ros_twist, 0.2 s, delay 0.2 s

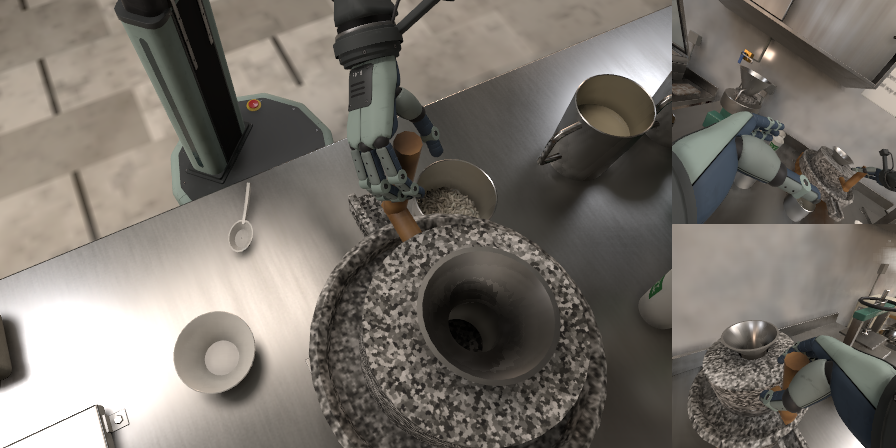R 525 -436 325, 70 -11 -71, -15 -99 0, 42, tips 12 12 104, 18 67 105, 3 67 105, -10 73 102. L 556 73 417, -16 -98 -12, -99 17 0, 81, tips 13 10 103, 18 -89 104, 3 -89 105, -11 -90 102. Camera 535 -717 768, -15 40 -91, 94 33 -1

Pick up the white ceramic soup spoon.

right_twist: {linear: {x: 0.001, y: -0.008, z: -0.002}, angular: {x: 0.00, y: 0.00, z: 0.00}}
right_gripper: {position: 0.042}
right_thumb: {thumb_x: 0.000, thumb_y: 0.000, thumb_z: 0.000}
right_index: {index_x: 0.000, index_y: 0.000, index_z: 0.000}
right_middle: {middle_x: 0.000, middle_y: 0.000, middle_z: 0.000}
right_ring: {ring_x: 0.000, ring_y: -0.009, ring_z: 0.000}
left_twist: {linear: {x: 0.000, y: 0.000, z: 0.000}, angular: {x: 0.00, y: 0.00, z: 0.00}}
left_gripper: {position: 0.081}
left_thumb: {thumb_x: 0.000, thumb_y: 0.000, thumb_z: 0.000}
left_index: {index_x: 0.000, index_y: 0.000, index_z: 0.000}
left_middle: {middle_x: 0.000, middle_y: 0.000, middle_z: 0.000}
left_ring: {ring_x: 0.000, ring_y: 0.000, ring_z: 0.000}
